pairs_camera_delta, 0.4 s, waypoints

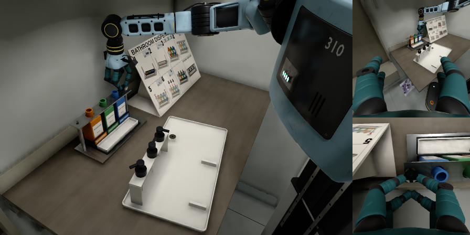R -222 -129 932, -6 78 63, -49 53 -70, 16, tips 18 -16 129, 19 16 130, -19 5 125, -19 -5 125. L 29 177 211, -45 -25 86, 89 -18 42, 112, tips 19 66 131, 19 -66 131, -19 -66 131, -19 66 131. Base. Camera 1506, 5 -78 -63

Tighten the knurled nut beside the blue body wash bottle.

R: position x=+4 y=-2 z=+1 rotation rx=-0.5 ry=+8.3 rz=+6.4 grip=-15 thumb thumb_x=+0 thumb_y=+27 thumb_z=-15 index index_x=+0 index_y=-41 index_z=-31 middle middle_x=+0 middle_y=-26 middle_z=-21 ring ring_x=+0 ring_y=+26 ring_z=-20 | L: position x=+0 y=+1 z=-1 rotation rx=+0.1 ry=+0.0 rz=+0.0 | base forward=+0 left=+0 turn_left=+0.0
